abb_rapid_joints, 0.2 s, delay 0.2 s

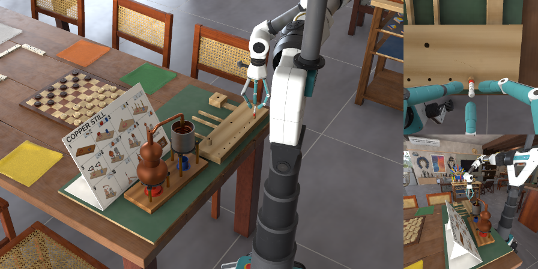R joints 68 108 -108 114 -101 52 -34, 198 -511 115, 0 0 -100, -74 -67 0, 25, tips 0 -19 200, 16 10 199, -16 10 199. Torso joints 481. Base. Camera -121 1396 1496, 22 -75 -63, -96 -28 0
MoveAbsJ [68.0,108.1,-108.1,113.5,-100.8,51.8,-34.2], vmax, fine, tool0;
g_MoveTo 25.0;
Set_thumb [0.0,-18.6,199.6];
Set_index [16.4,9.6,199.4];
Set_middle [-16.3,9.7,199.3];
Set_torso [480.5];
Set_base [0.0,0.0,0.0];

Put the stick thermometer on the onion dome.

MoveAbsJ [65.3,101.4,-113.6,108.0,-103.1,43.4,-31.0], vmax, fine, tool0;
g_MoveTo 21.7;
Set_thumb [0.0,-15.6,199.6];
Set_index [14.4,8.6,199.5];
Set_middle [-14.3,8.7,199.3];
Set_base [-0.1,0.1,0.0];
